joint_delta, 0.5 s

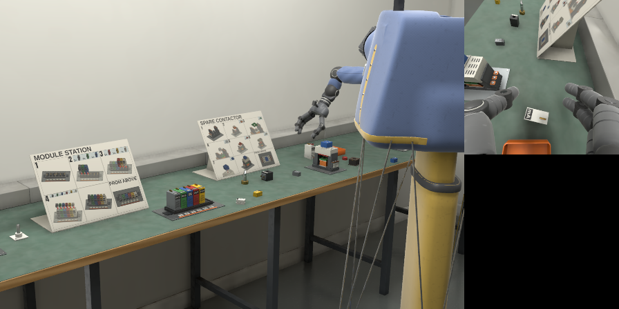R joints -58 53 62 87 -76 19 99, 306 -868 147, 51 38 -77, 68 -72 9, 85, tips 0 -55 176, 15 53 178, -15 53 178. Torso joints 889. Base. Camera 532 2335 853, 5 -97 -25, -100 -5 1

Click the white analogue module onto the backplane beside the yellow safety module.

R517481482433505533529501t500500500i500500500m500500500 B500500500
